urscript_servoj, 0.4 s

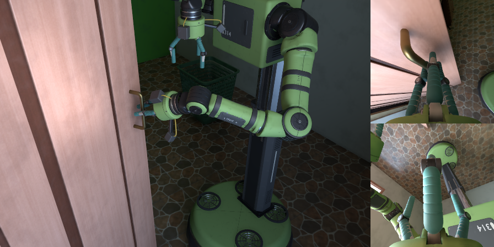R joints 107 14 -83 112 -70 93 -80, 334 19 1209, 0 0 -100, 0 -100 0, 102. L joints 32 34 -35 107 74 -50 -27, 533 20 1092, 40 -81 -43, -90 -44 0, 19. Torso joints 862. Camera 922 849 1660, -46 -68 -56, -82 57 -2
servoj([1.8712, 0.2427, -1.4517, 1.9606, -1.2277, 1.6308, -1.3952]) # right
rq_move(0) # right
servoj([0.5553, 0.5903, -0.6195, 1.8588, 1.2901, -0.8813, -0.4741]) # left
rq_move(208) # left
set_torso([0.862])

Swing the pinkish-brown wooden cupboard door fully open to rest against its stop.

servoj([1.8718, 0.2410, -1.4521, 1.9600, -1.2278, 1.6314, -1.3943]) # right
servoj([0.3198, 0.8925, -0.3994, 1.9717, 1.6680, -0.8779, -0.7543]) # left
rq_move(255) # left
